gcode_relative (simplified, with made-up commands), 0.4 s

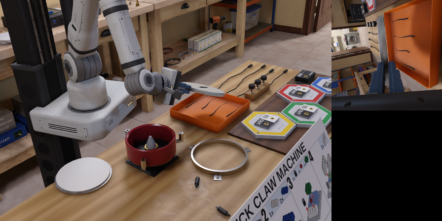R 451 16 151, 34 84 -43, -15 -41 -90, 6. Base. Camera 823 -1017 673, -35 80 -48, 93 37 -5

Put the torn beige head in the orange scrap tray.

G91 G1 X18.2 Y47.5 Z-52.4 A-2.0 B1.6 C2.8 S0.0
